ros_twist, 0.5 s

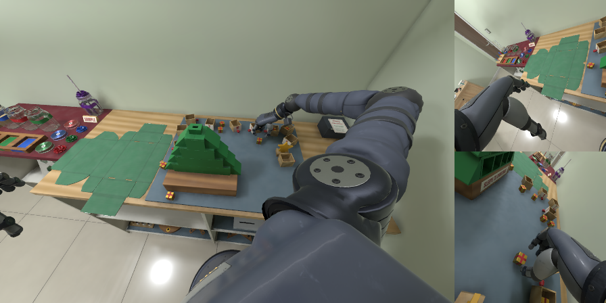R 420 -566 69, 0 0 -100, 83 56 0, 25, tips 15 19 124, 15 74 125, 6 43 75, -10 40 66, -21 39 59. L 459 180 332, 0 0 -100, -100 0 0, 96, tips 15 12 123, 21 -106 124, 4 -106 125, -13 -107 122, -28 -104 102. Base. Head -42 50. Camera 107 -51 618, 48 -43 -77, -67 -74 0

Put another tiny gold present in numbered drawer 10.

right_twist: {linear: {x: -0.001, y: 0.000, z: -0.053}, angular: {x: 0.00, y: 0.00, z: 0.00}}
right_gripper: {position: 0.024}
right_thumb: {thumb_x: 0.000, thumb_y: 0.000, thumb_z: 0.000}
right_index: {index_x: 0.000, index_y: 0.000, index_z: 0.000}
right_middle: {middle_x: 0.000, middle_y: 0.000, middle_z: 0.000}
right_ring: {ring_x: 0.000, ring_y: 0.000, ring_z: 0.000}
right_little: {little_x: 0.000, little_y: 0.000, little_z: 0.000}
left_twist: {linear: {x: 0.000, y: 0.000, z: 0.000}, angular: {x: 0.00, y: 0.00, z: 0.00}}
left_gripper: {position: 0.096}
left_thumb: {thumb_x: 0.000, thumb_y: 0.000, thumb_z: 0.000}
left_index: {index_x: 0.000, index_y: 0.000, index_z: 0.000}
left_middle: {middle_x: 0.000, middle_y: 0.000, middle_z: 0.000}
left_ring: {ring_x: 0.000, ring_y: 0.000, ring_z: 0.000}
left_little: {little_x: 0.000, little_y: 0.000, little_z: 0.000}
cmd_vel: {linear: {x: 0.000, y: 0.000}, angular: {z: 0.000}}
head: {pan: 0.00, tilt: 0.00}
